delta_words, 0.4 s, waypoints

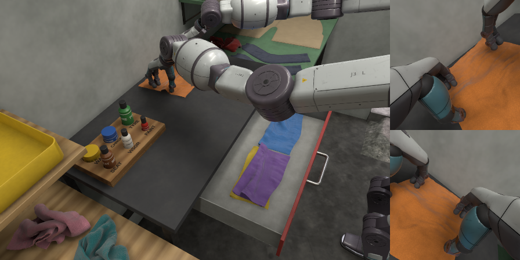R -83 667 1176, 0 100 -1, -93 0 37, 75, tips 21 10 154, 30 106 155, 6 106 155. L -184 690 1022, 0 100 0, 79 0 -62, 63, tips 23 -16 153, 30 -99 155, 6 -100 154. Base. Camera 1560, -5 68 73, 100 7 0

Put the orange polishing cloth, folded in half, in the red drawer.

R left 20 down 23 away 15 tipaway 1 ccw 2 open 1t500500500i500500500m500500500 L left 1 down 3 near 2 tipaway 0 close 1t498501500i500500500m500502500
